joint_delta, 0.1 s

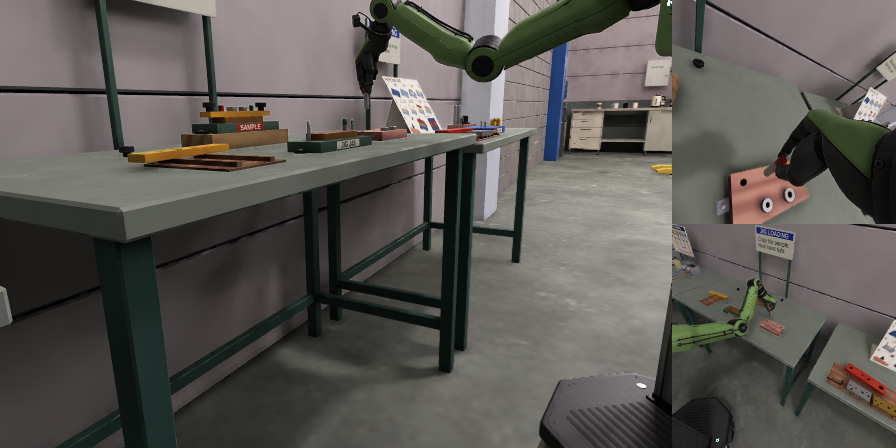R joints 51 45 69 -103 48, 539 -597 999, -2 2 -100, 18 -98 -2, 0, tips 13 36 124, 17 57 126, 7 45 63, -10 43 56. Torso joints 646. Base. Camera 827 725 944, -14 -96 -24, -99 15 -2

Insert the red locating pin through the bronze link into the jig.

R506455519512454499t507520493i503478490r500500500
